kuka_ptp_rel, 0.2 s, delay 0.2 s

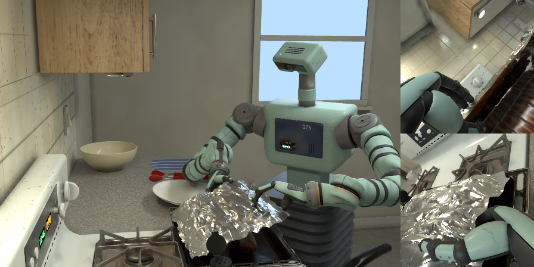R joints 45 31 -31 113 53 -79 157, 549 -16 112, 33 91 -24, 72 -41 -56, 56, tips 54 4 96, 18 73 105, 3 73 105. L joints 62 45 -31 62 145 -61 -51, 654 155 154, 29 -63 -72, -30 66 -69, 32, tips 13 -15 104, 18 -60 105, 4 -60 105. Torso joints 256. Camera 1599 646 562, -79 -57 -20, -59 81 1

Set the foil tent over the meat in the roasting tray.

R: GRIP(56.9)
R: SET_thumb({thumb_x 1.4, thumb_y -1.8, thumb_z -0.9})
L: GRIP(17.1)
